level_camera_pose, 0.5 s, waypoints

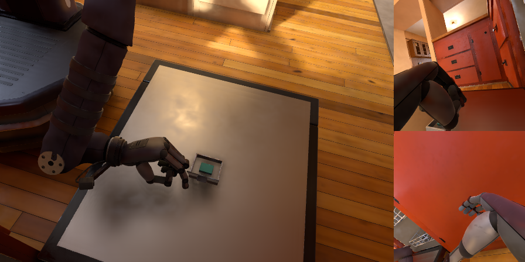R -714 379 435, 89 18 -42, -41 -8 -91, 114, tips 15 -24 137, 21 109 141, 4 109 141, -13 110 136, -28 111 118. L 4 536 246, 71 62 -32, -70 68 -24, 0, tips 22 -47 89, 16 -43 140, 6 -35 80, -8 -32 70, -22 -32 63. Camera 775, 5 80 60, 100 -7 0
R322595359589518458459492409114t500500500i500500500m500500500r500500500l500500500 L501634312571562468430568476000t500500500i500500500m500500500r500500500l500500500

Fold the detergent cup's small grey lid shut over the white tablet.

L507640326i500499500m500500501
